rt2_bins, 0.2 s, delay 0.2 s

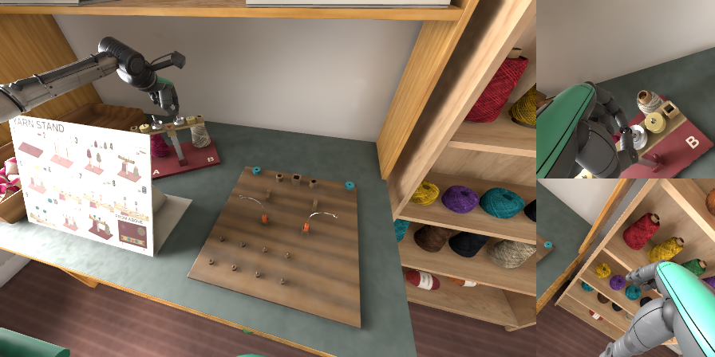R 352 -371 435, 0 0 -100, 100 0 0, 96, tips 15 -12 123, 21 106 124, 4 106 125, -13 107 122, -28 104 102. L 655 425 203, 8 -6 -100, -93 -36 -5, 2, tips 17 -34 106, 19 -57 108, 6 -44 66, -10 -41 59, -22 -41 54. Base. Head 12 39. Camera 126 18 508, 70 17 -70, 21 -98 -2

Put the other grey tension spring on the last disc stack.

0 128 128 128 128 128 128 0 128 128 128 128 128 128 128 128 128 128 128 128 128 128 128 128 128 124 128 128 128 254 127 129 129 128 128 128 128 128 128 128 128 128 128 128 128 128 128 128 128 128
